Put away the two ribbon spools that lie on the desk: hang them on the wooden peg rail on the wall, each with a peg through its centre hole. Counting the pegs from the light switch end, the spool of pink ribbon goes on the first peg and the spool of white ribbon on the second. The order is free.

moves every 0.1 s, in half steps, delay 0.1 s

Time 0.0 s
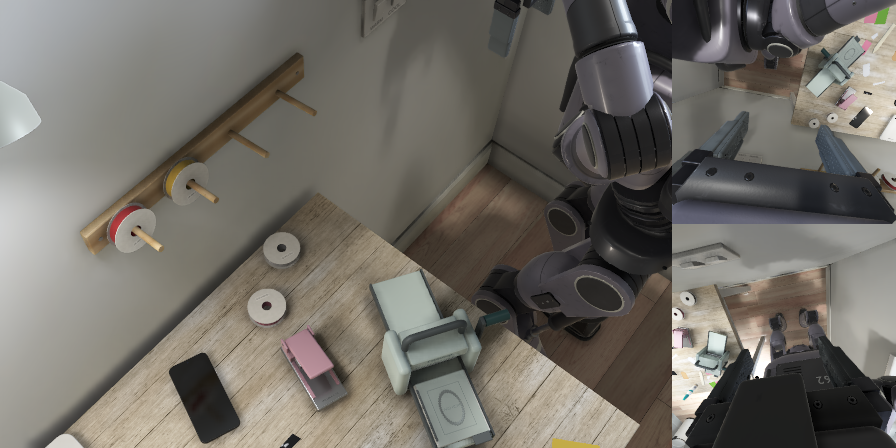C558 R575708519500600500564500577094e641670543 L564693452501600500435500424094e584673392

hold
R500504500 L500504500
R500514500e500514500 L500514500e500514500
R500528500e500530500 L500528500e500528500
R500540500e500540500 L500540500e500540500
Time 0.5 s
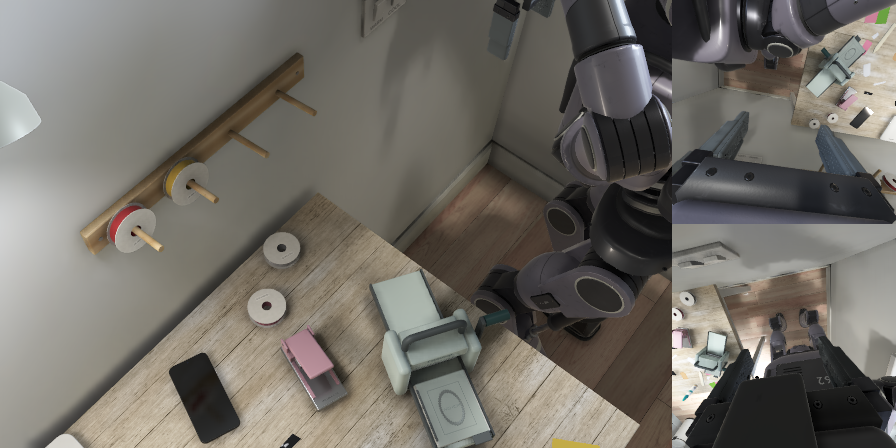C558 R576710519500600500564500577094e641671543 L564696452501600500435500424094e583674392

R500550500e502542502 L500550500e498544498
R500554500e501544504 L500554500e499548496
R500548500e500544502 L500548500e498546498
R500542500e500544500 L500542500e500542500
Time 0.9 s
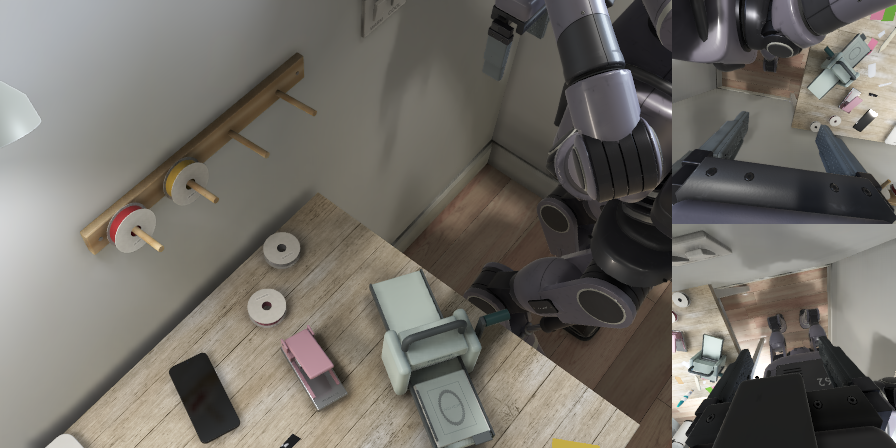C558 R575722518500600500564500577094e641682544 L564707452501600500435500424094e583685391

R500542500e500544500 L500542500e500542500
R500542500e500544500 L500542500e500542500
R500542500e500542500 L500542500e500542500
R500540500e500542500 L500542500e500542500
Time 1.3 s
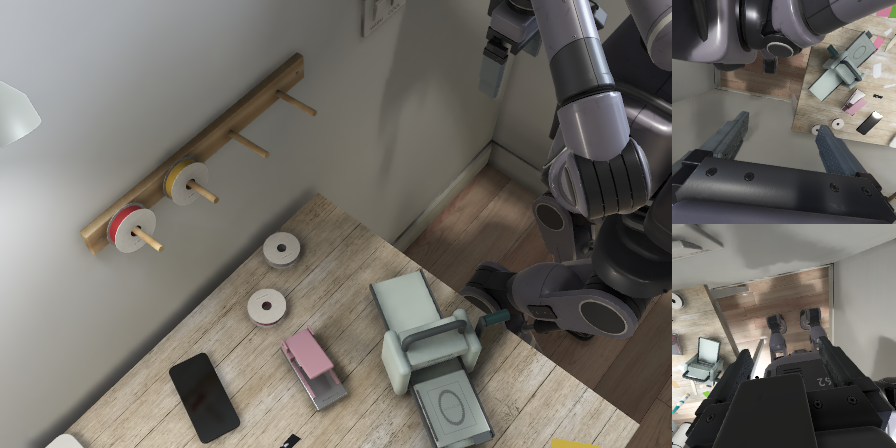C558 R575730518500600500564500577094e641689544 L564715452501600500435500424094e583692391

R500540500e500542500 L500540500e500542500
R500540500e500542500 L500540500e500542500
R500542500e500542500 L500540500e500542500
R500542500e500542500 L500542500e500542500
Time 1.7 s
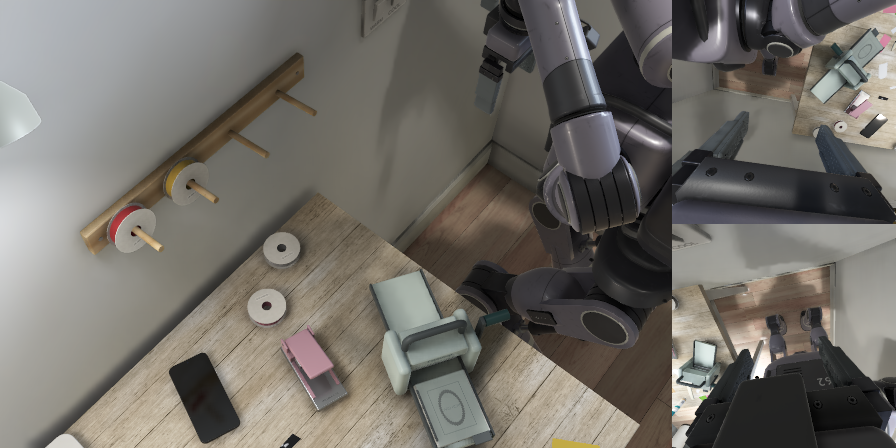C558 R576738518500600500564500577094e641698544 L564723452501600500435500424094e583701391

R500538500e500542498 L500538500e502540502
R500526500e499540494 L500526500e503536506
R500512500 L500512500
hold
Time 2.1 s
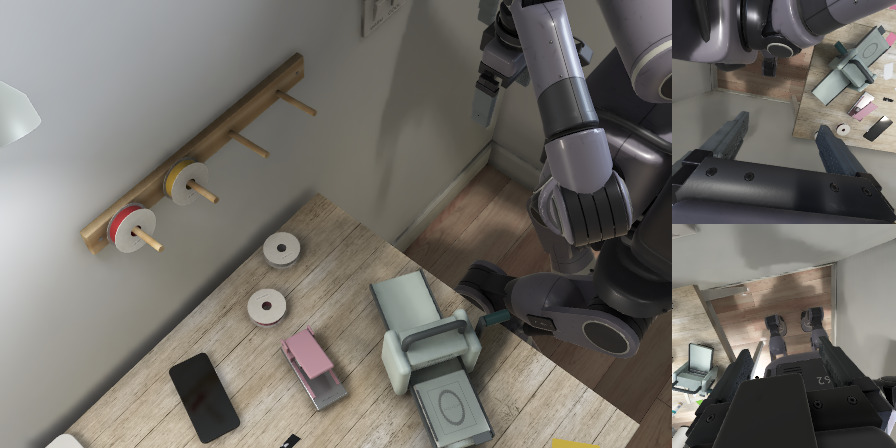C558 R575745519500600500564500577094e641707543 L564730452501600500435500424094e584710392

R500500500
hold
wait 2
L498502500500498500500
L492504501500492502500
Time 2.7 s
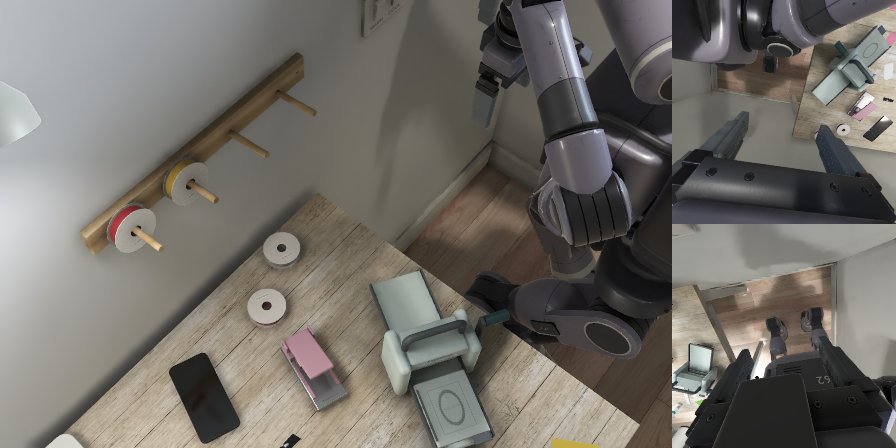C558 R575745519500600500564500577094e641707543 L564730452501600500435500424094e584710392

L486506502500486502500
L482510502502480502500e494502499
L475512503501474504500e490504497
L467516502501468506500e488504498
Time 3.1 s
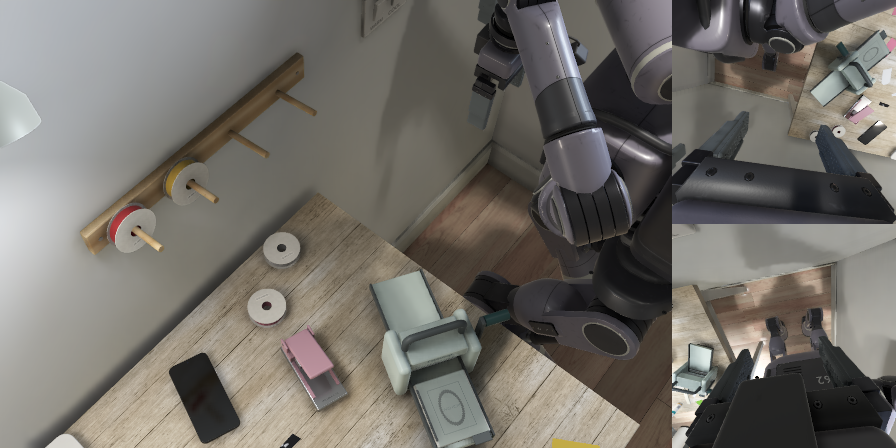C558 R576745519500600500564500577094e641707543 L562731452499600500442499418094e583710392

L463518503501462506500e490504499
L457522502503456506500e488506498
L454526500503452506500e488506498
L448528499503446508500e486506496
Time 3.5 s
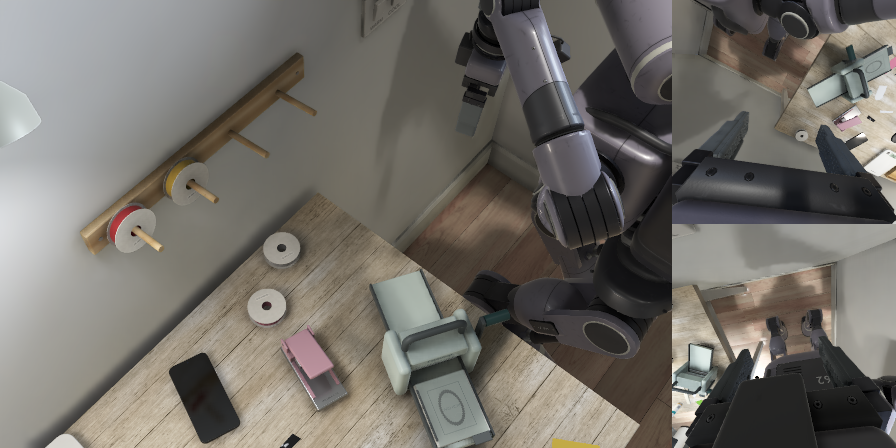C558 R575745519500600500564500577094e641707543 L554735453495600500466498406094e581711392

L444530499505442511500e486506496
L440532496504440513500e484506496
L438536494506436513500e484508496
L434540493508434513500e484508498
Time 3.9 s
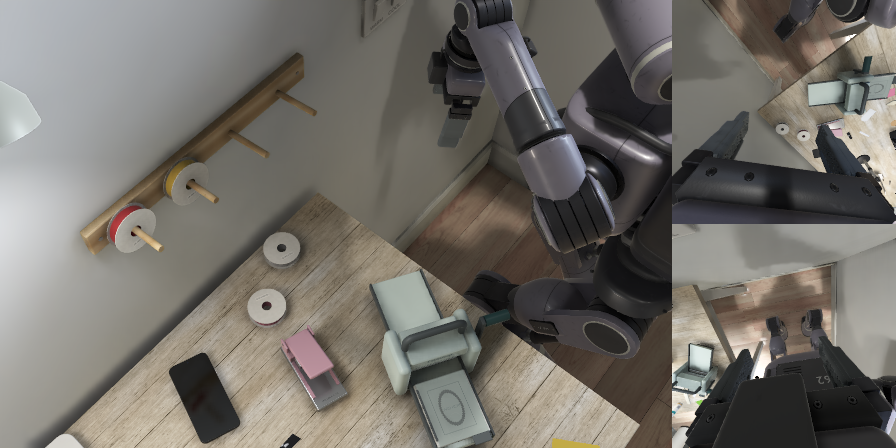C558 R576745518500600500564500577094e641707543 L543742452488599499506500400094e578712391

L433544491508432515500e482510498
L433544489510430515500e480510497
L433546487512428518500e480510495
L433548485511428520500e480512497
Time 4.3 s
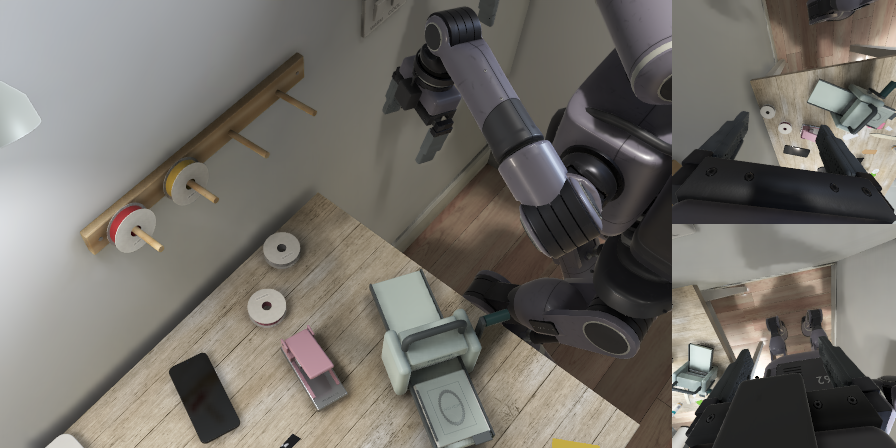C558 R575745519500600500564500577094e641707543 L529750450479598496552508415094e574714391

L433550485513430520500e480512497
L435550485517430520500e480514495
L438552484519432521500e480512495
L442554482519434523500e482514496
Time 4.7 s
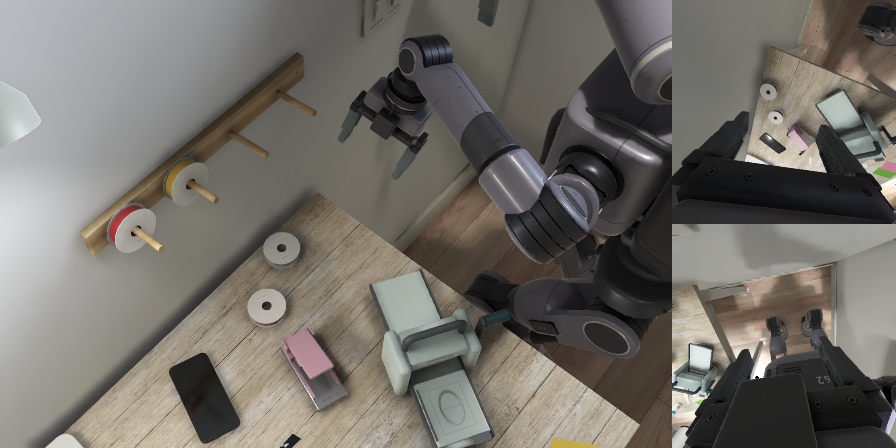C558 R575745519500600500564500577094e641707543 L514762447467594492587527459094e569717390

L446554483521436523500e482514496
L448554485523438523500e482516496
L453554488525442522500e480514495
L459556489528446520500e482516496
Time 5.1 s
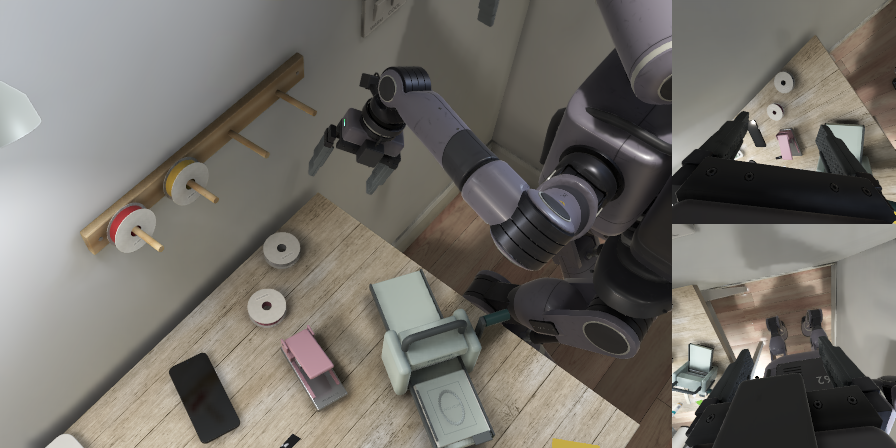C558 R575745519500600500564500577094e641707543 L504772444458590488591543499094e566719389

L463554491530450520500e484516496
L469556494530452518500e484516496
L474554497530454516500
L480554497532458514500
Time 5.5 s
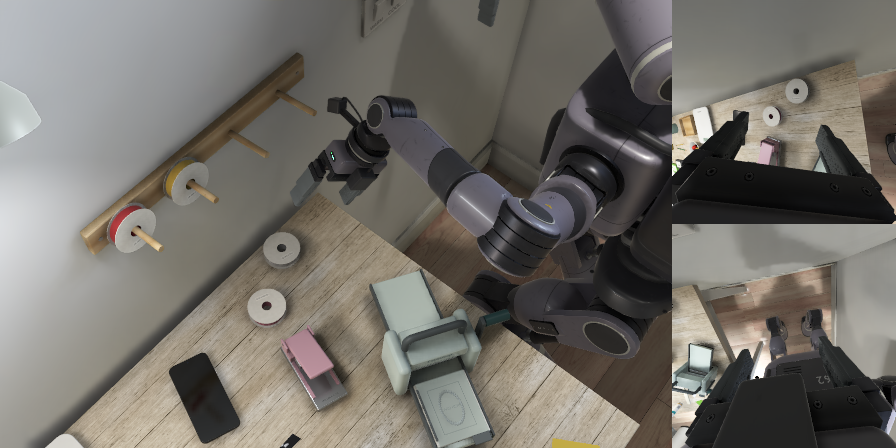C558 R575745519500600500564500577094e641707543 L496784442450586489576550540094e562722388

L484554500532462514500
L488552502533464510500e486514496
L493550505531466508500e488510498
L497546506531470506500e490512499
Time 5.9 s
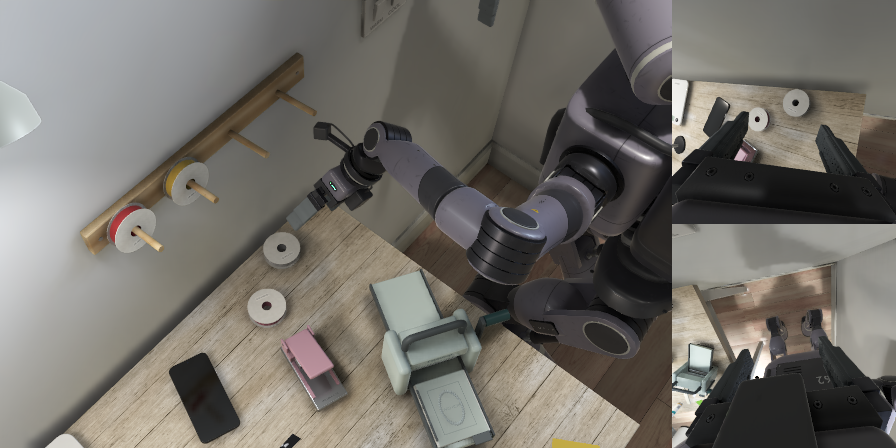C558 R575745518500600500564500577094e641707543 L492795442444583493556544570094e559726387

L501544506530472504500e491514495
L505542507530474502500e490512497
L507540509528478502500e490512497
L509538509526480499500e492510497
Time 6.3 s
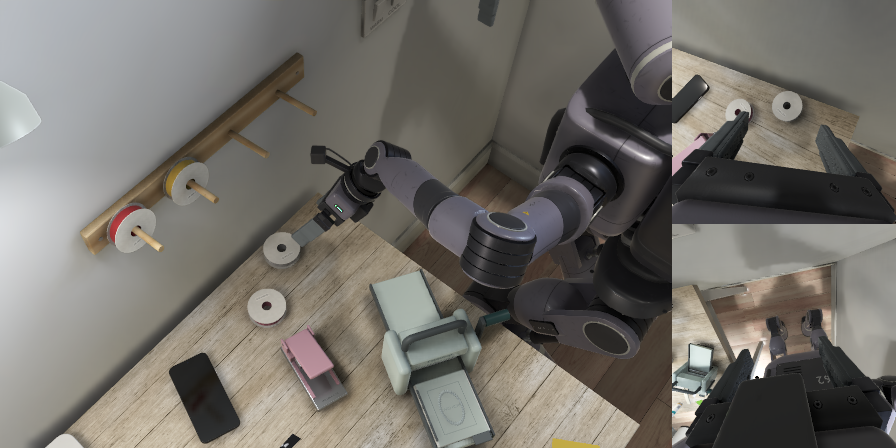C558 R575745519500600500564500577094e641707543 L492805443442582499538528588094e557728387

L509534509522482499500e492510499
L509530507520484499500e494508497
L511526508519486496500e494508499
L509522505517488496500e496506497
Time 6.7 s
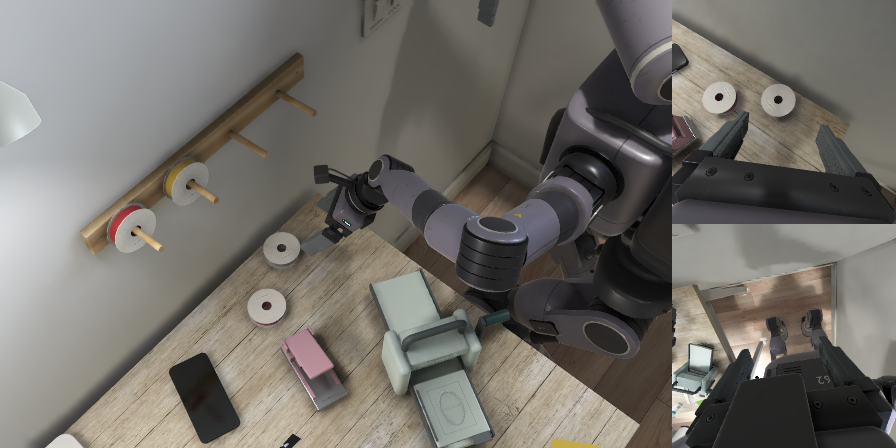C558 R575745519500600500564500577094e641707543 L495813445442581506525511596094e555731386

L509518505512492498500e498506498
L507514505510494499500e498504498
L505510505508494499500e498502500
L504506503504496499500e498502500
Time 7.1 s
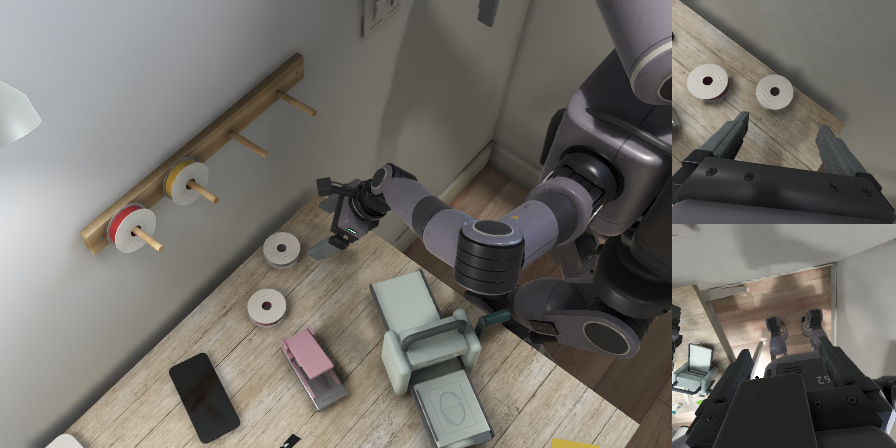C558 R575745519500600500564500577094e641707543 L496816446443582510519501598094e554732386

hold
hold
L484500496500500500497
L467502492
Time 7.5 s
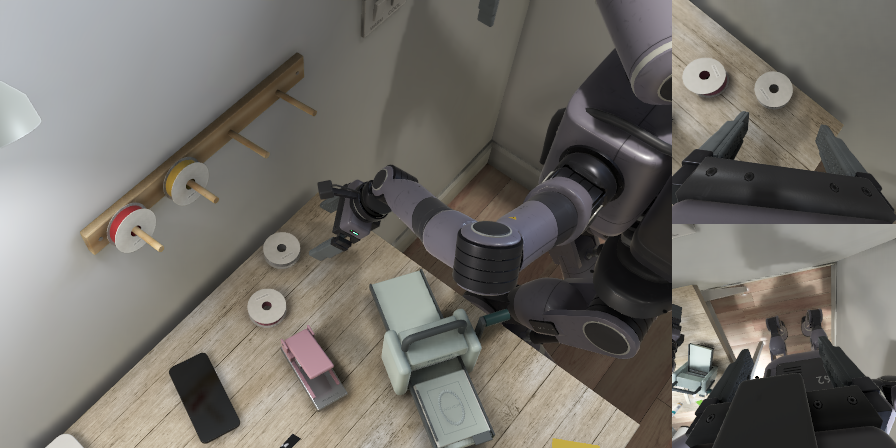C558 R575745519500600500564500577094e641707543 L497817446443582510518500598094e554732386

L447506487
L438506484
L441510486e481512508
L453512490500500500497
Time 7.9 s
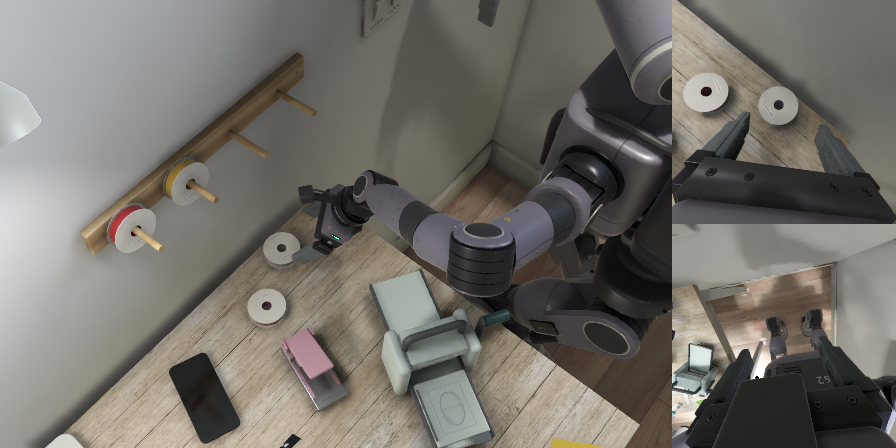C558 R575745519500600500564500577094e641707543 L487818444444582510518500598091e552735387

L464518495
L474522499502500500496
L482526502
L484526502
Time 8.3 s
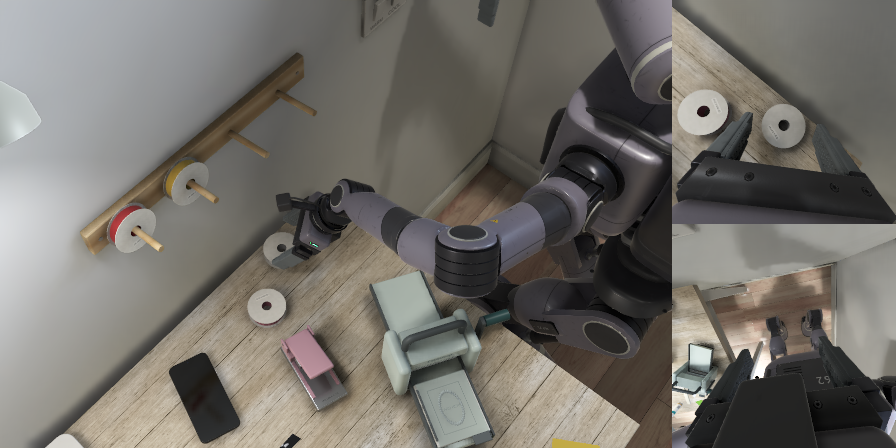C558 R575745519500600500564500577094e641707543 L479822443444582510518500598084e547740388

L486526502
L486524502500500500497
L492516503
L498506502500500502497
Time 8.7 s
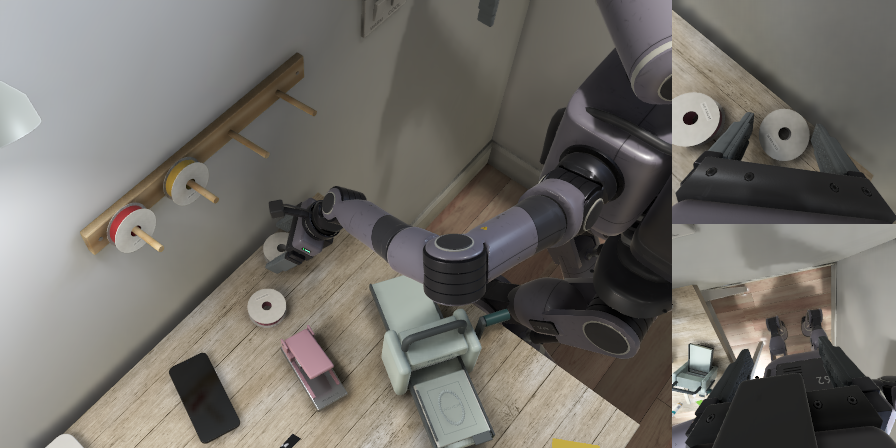C558 R575745519500600500564500577094e641707543 L476827443444582510518500598081e544744388

hold
L502500500500500500497
hold
L498500500500500500497
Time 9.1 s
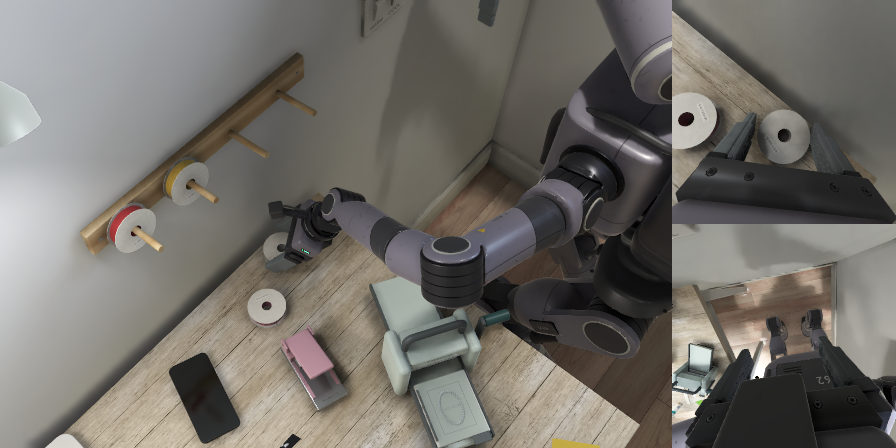C558 R575745519500600500564500577094e641707543 L476828443443582510518500598075e544745388

hold
L500500500500500500497
hold
L500500500500500500497
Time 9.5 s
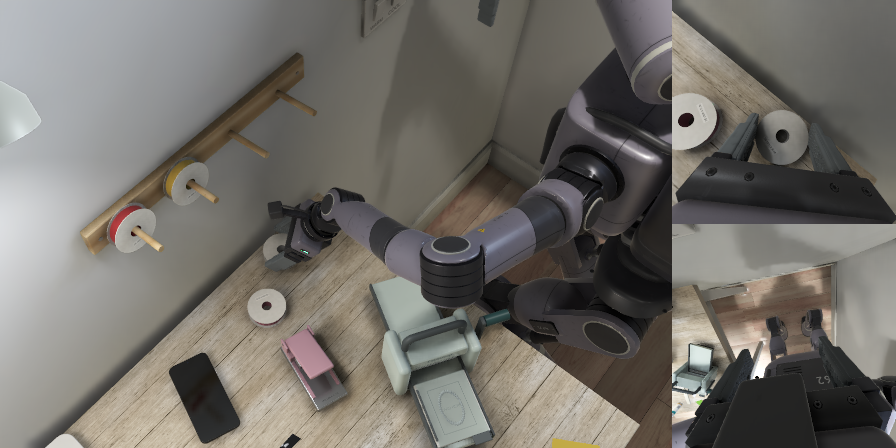C558 R575745519500600500564500577094e641707543 L476828443443582510518500598069e544745388

L500500500
L500500500500500500497
L502498500
L504486499
L508474497500500500497e514472502
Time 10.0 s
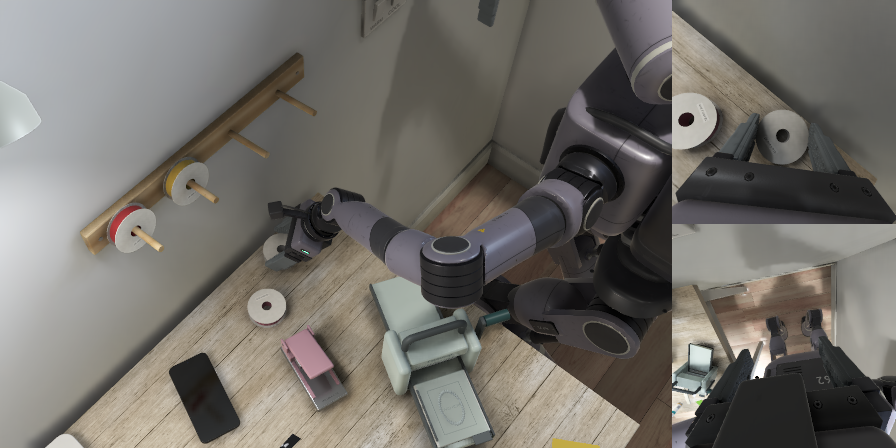C558 R575745519500600500564500577094e641707543 L476828443443582510518500598067e544745388

L523462495506496503500e527464492
L539456493514492504500e543462480
L562446490519488507500e563456468
L579442486523484509500e579452464
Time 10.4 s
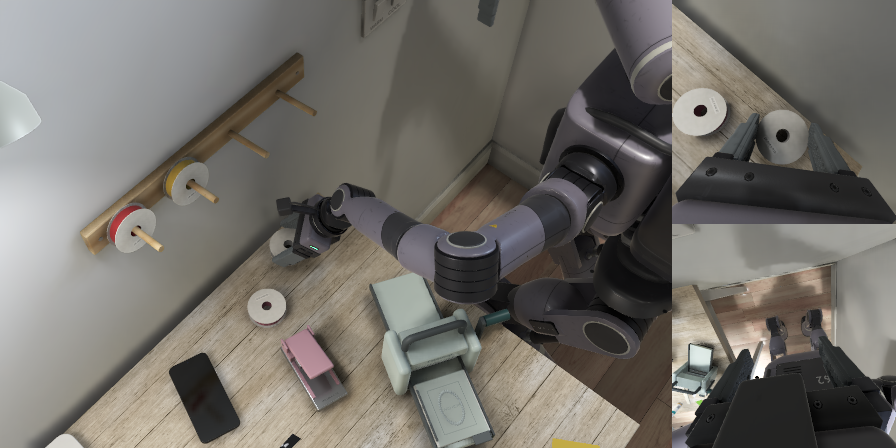C558 R575745518500600500564500577094e641707543 L482819442441580513514494599067e553736384

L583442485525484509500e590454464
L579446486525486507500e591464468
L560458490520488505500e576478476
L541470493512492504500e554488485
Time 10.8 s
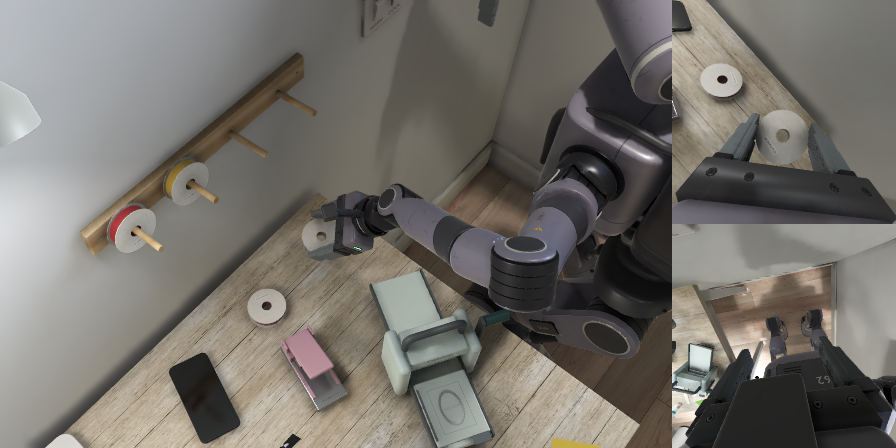C558 R575745518500600500564500577094e641707543 L496809440435574520506479598067e567730378

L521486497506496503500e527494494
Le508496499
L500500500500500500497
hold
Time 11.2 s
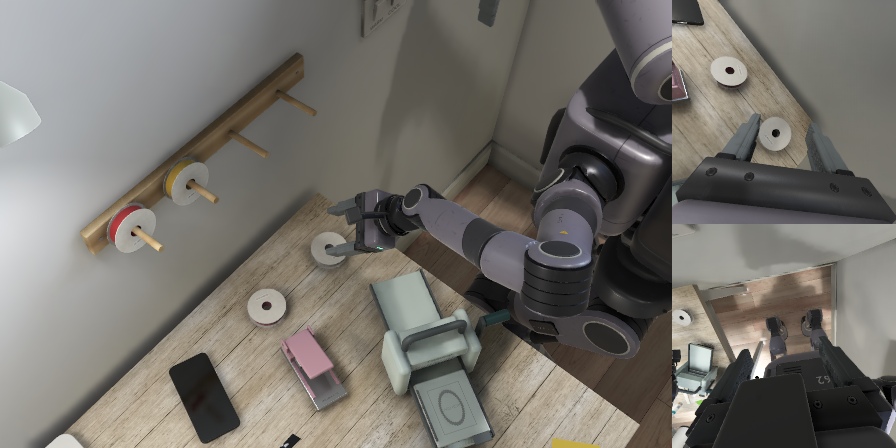C558 R575745518500600500564500577094e641707543 L502805439433571521502473596064e575728376

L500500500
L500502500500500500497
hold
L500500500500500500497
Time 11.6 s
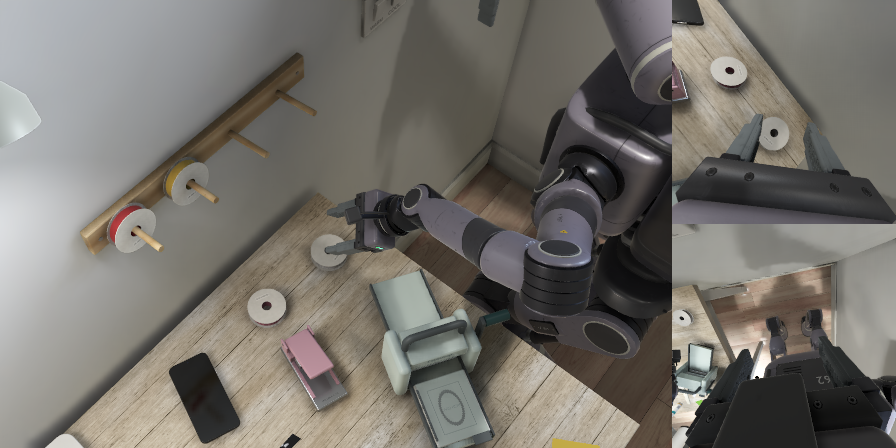C558 R575745519500600500564500577094e641707543 L502805439433571521502473596058e575728376

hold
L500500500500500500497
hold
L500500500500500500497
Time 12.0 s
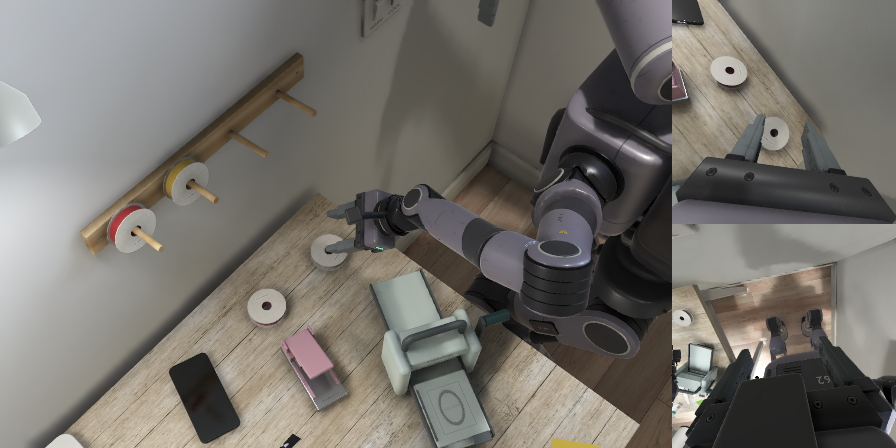C558 R575745519500600500564500577094e641707543 L502805439433571521502473596052e575728376

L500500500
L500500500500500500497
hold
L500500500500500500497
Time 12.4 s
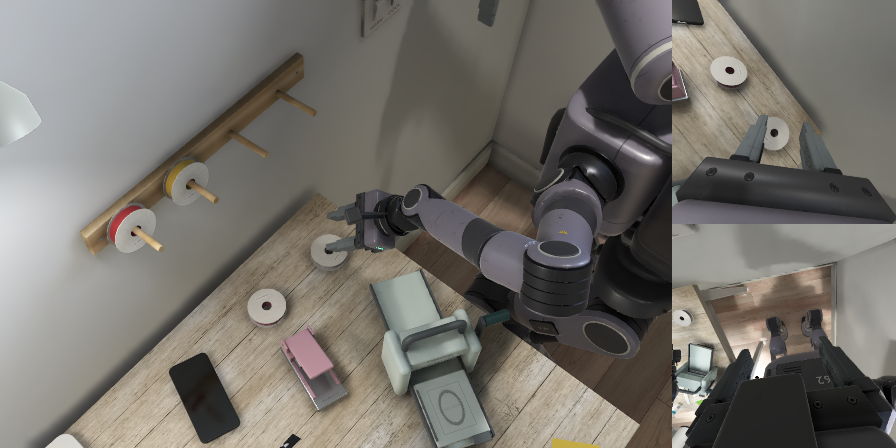C558 R575745519500600500564500577094e641707543 L502805439433571521502473596046e574728376

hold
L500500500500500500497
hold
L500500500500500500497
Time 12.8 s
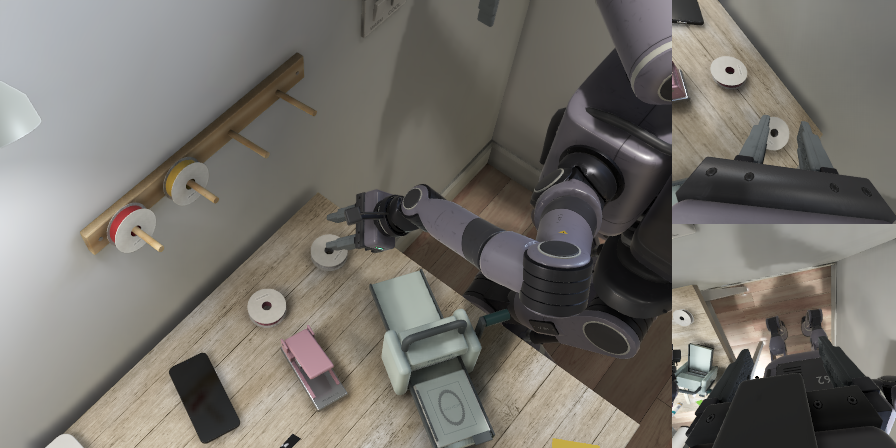C558 R575745519500600500564500577094e641707543 L502805439433571521502473596040e574728376

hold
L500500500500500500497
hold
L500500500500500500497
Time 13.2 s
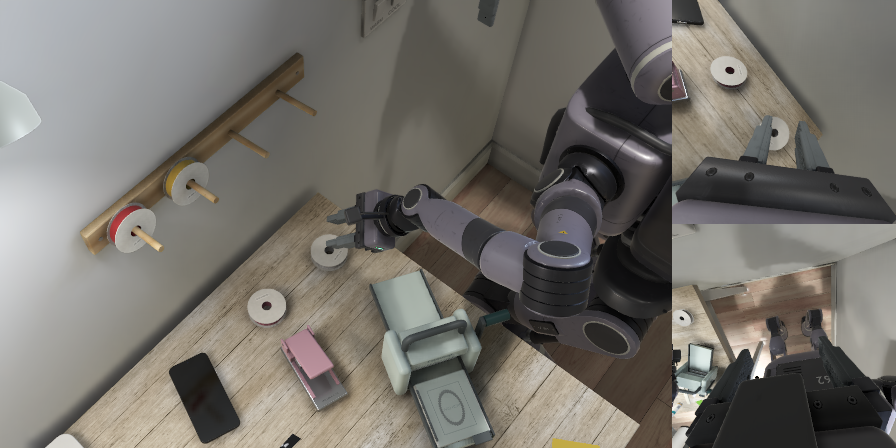C558 R575745519500600500564500577094e641707543 L502805439433571521502473596034e574728376

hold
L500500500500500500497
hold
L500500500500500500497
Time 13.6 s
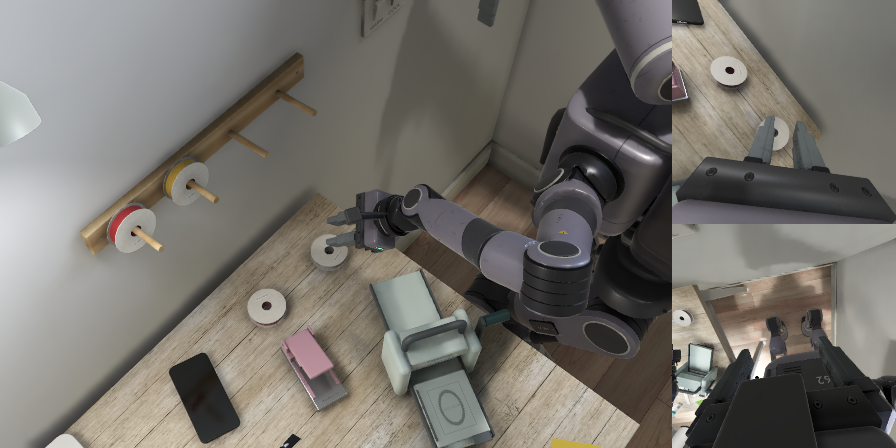C558 R575745519500600500564500577094e641707543 L502805439433571521502473596028e574728376

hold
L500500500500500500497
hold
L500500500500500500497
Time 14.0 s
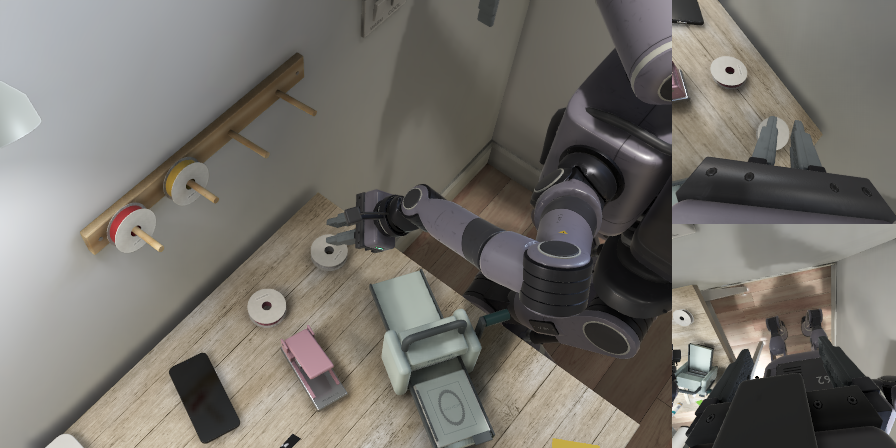C558 R575745519500600500564500577094e641707543 L502805439433571521502473596022e574728376

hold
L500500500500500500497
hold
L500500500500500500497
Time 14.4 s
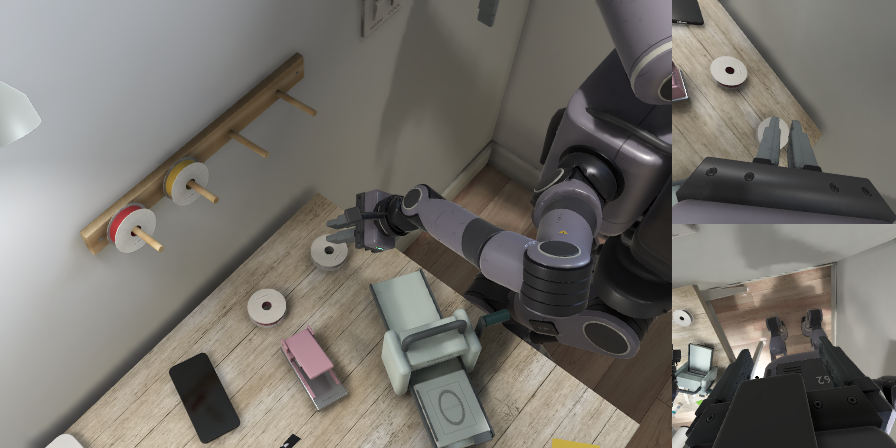C558 R575745519500600500564500577094e641707543 L502805439433571521502473596016e574728376

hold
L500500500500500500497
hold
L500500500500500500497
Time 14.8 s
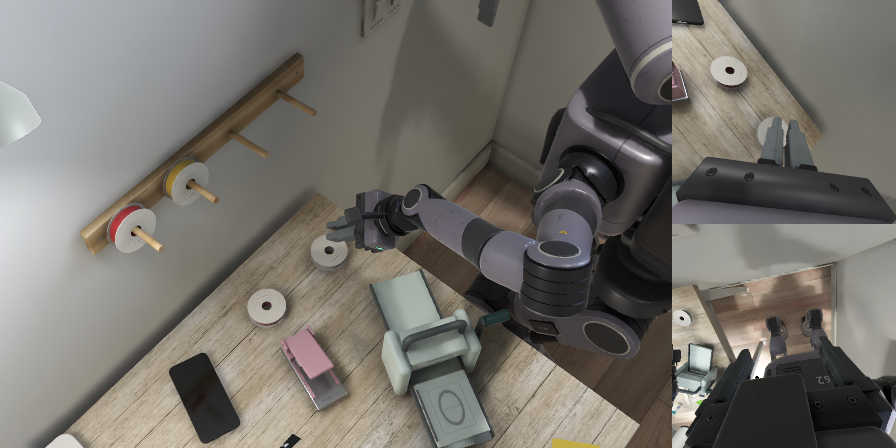C558 R575745519500600500564500577094e641707543 L502805439433571521502473596010e574728376

hold
L498506502498496498540
L496516503493490495540
L493526505487482490540
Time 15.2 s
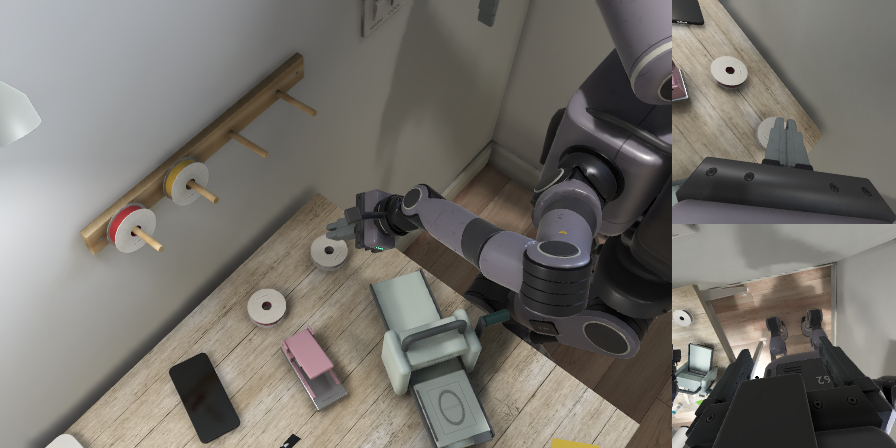C558 R576745519500600500564500577094e641707543 L502805439433571520501474596004e574728376

L491530505481476487540
L491532505480472485540
L493532505480470485540
L493532505481472487538e423546536
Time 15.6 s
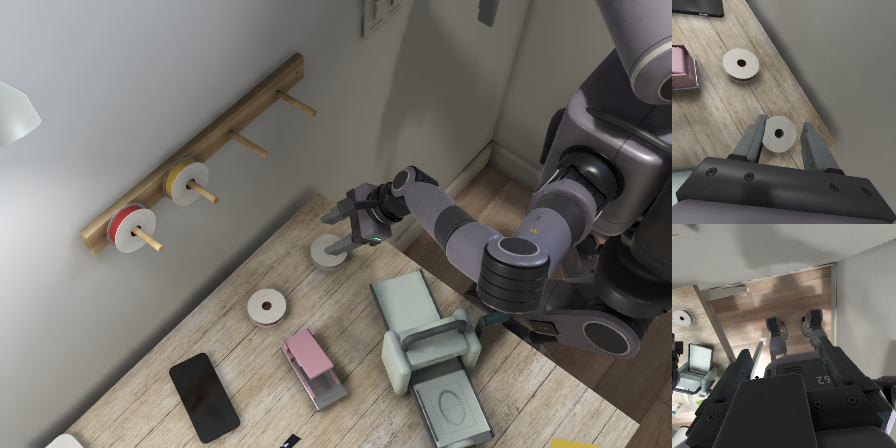C558 R575745519500600500564500577094e641707543 L500812440439579498481488597064e555736382

L493530505483476490500
L495524505487484492500
L497512504
hold
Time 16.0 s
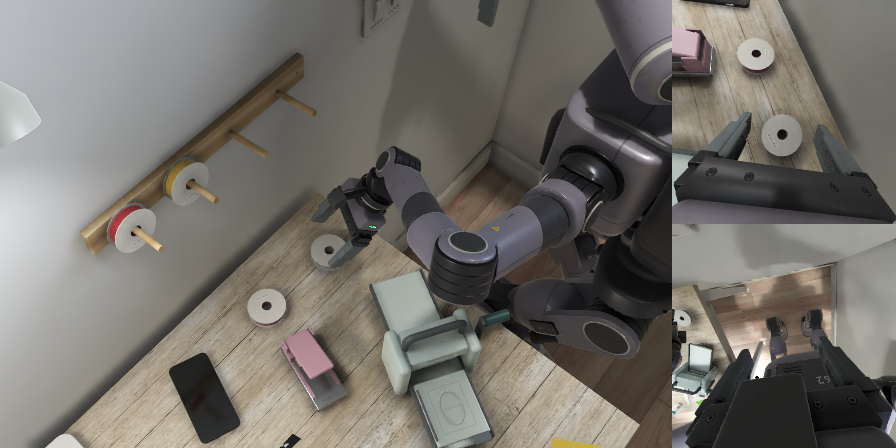C558 R575745519500600500564500577094e641707543 L499817441445582481467500594087e546741388

hold
hold
L500512500
L498526498
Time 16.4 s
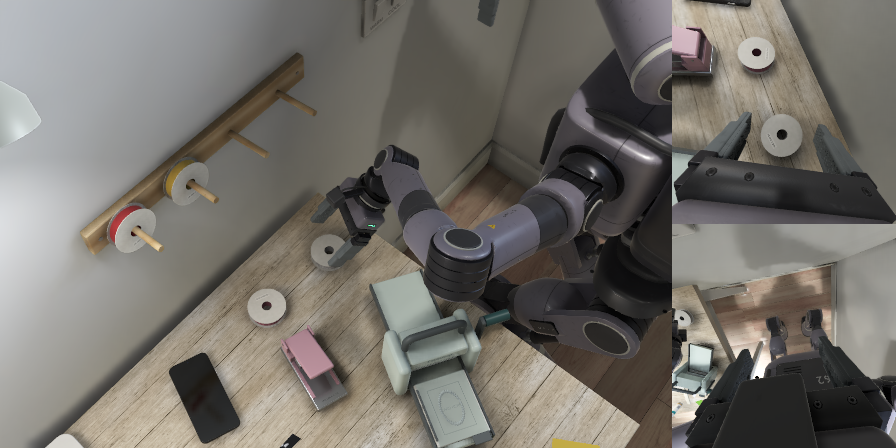C558 R576745519500600500564500577094e641707543 L499818441445582481467500594087e545741389

L498536498
L498536498
L500532500
L500528500500500500497
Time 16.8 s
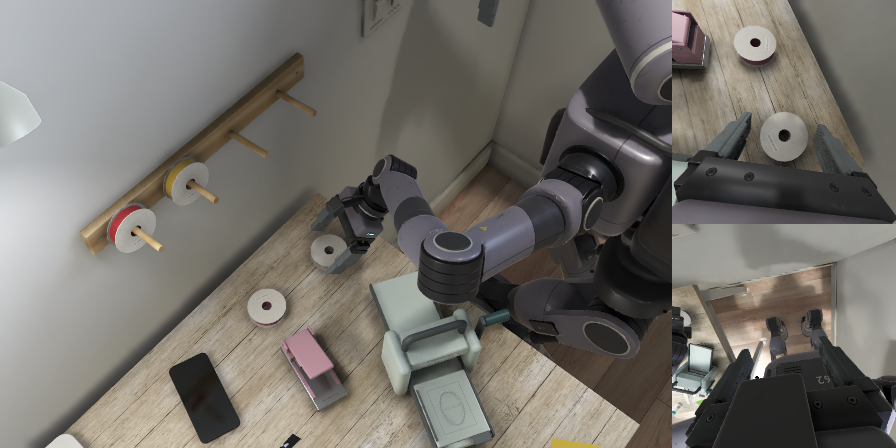C558 R575745518500600500564500577094e641707543 L499825440446582480466500594087e543745389

L500520500
hold
hold
hold
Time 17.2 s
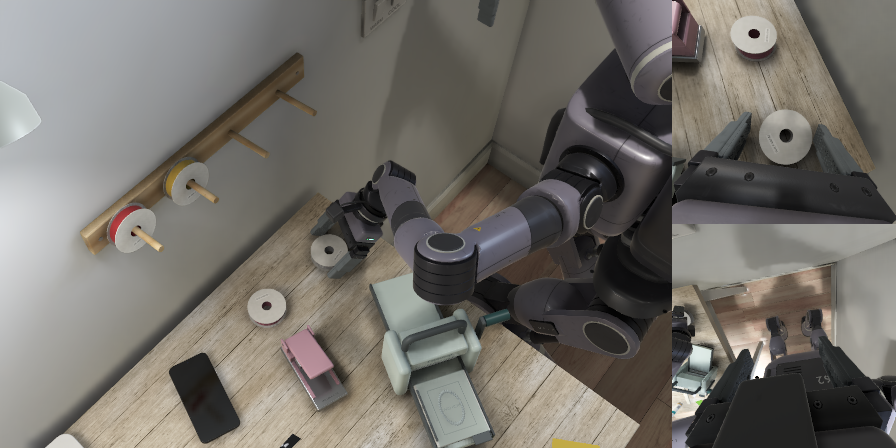C558 R575745519500600500564500577094e641707543 L499828440446582480466500594087e542747390

hold
hold
L500500500500500500497
hold
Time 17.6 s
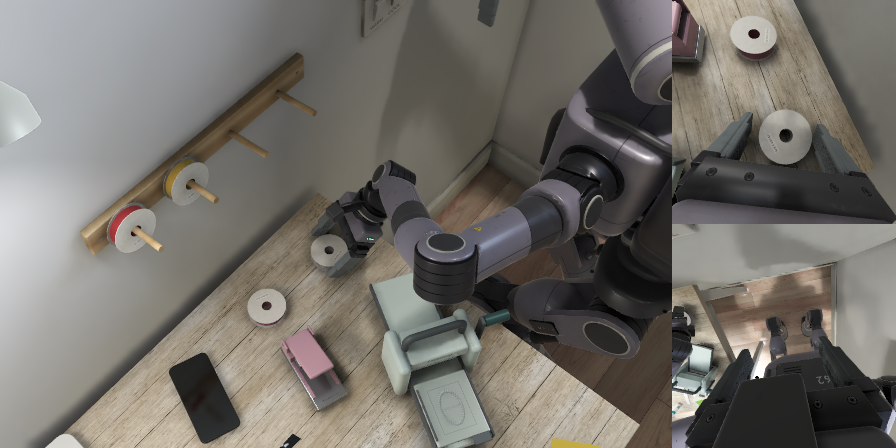C558 R575745519500600500564500577094e641707543 L499828440446582480466500594081e542747390

L500500500500500500497
hold
L500500500500500500497
hold
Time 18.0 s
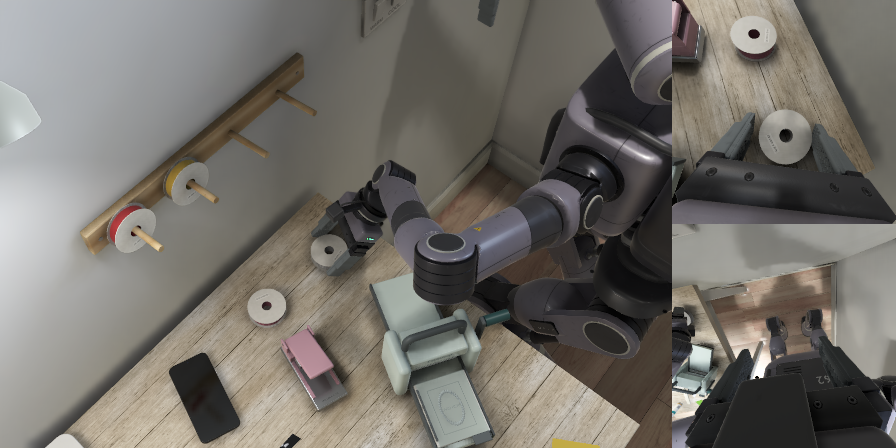C558 R575745519500600500564500577094e641707543 L499828440446582480466500594075e542747390

L500500500500500500497
hold
L500500500500500500497
hold
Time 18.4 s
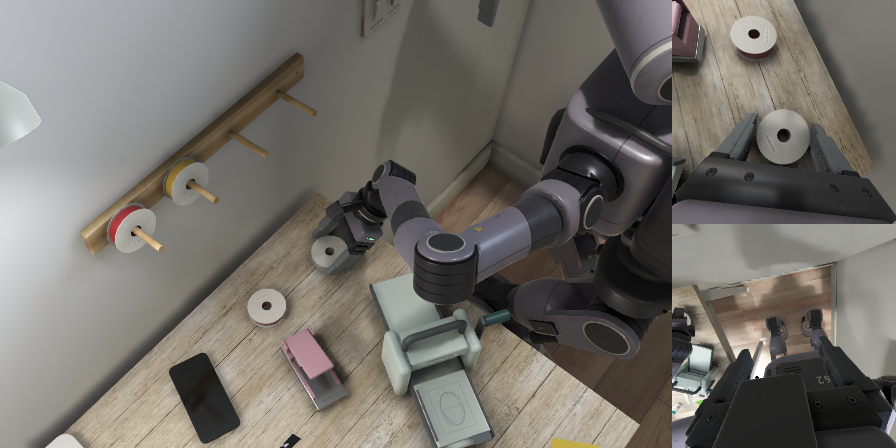C558 R575745519500600500564500577094e641707543 L499828440446582480466500594069e542747390

L500500500500500500497
hold
L500500500500500500497
L500500500500500500497
L500498500
L500490500500500500497
L501478496502500500500
L504466488506498503500
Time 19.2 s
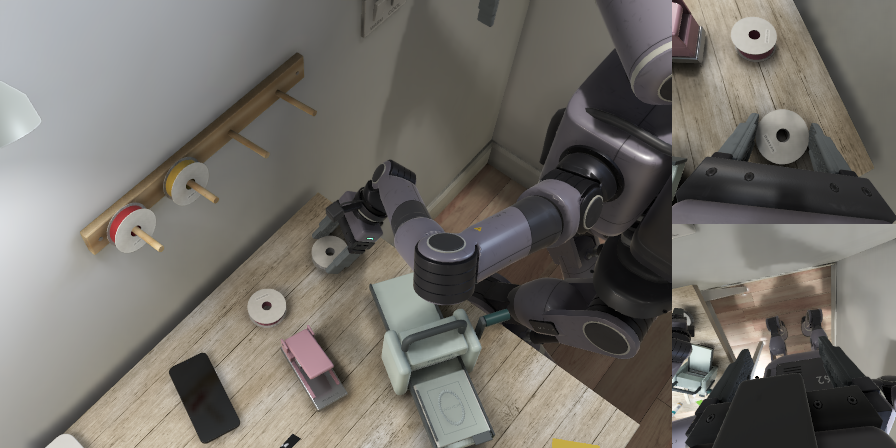C558 R575745519500600500564500577094e641707543 L499827440446582480466500594068e542746390

L505460480511496508500
L508456473515494510500e553460469
L510456469517492512500e562442476
L510464473515494510500
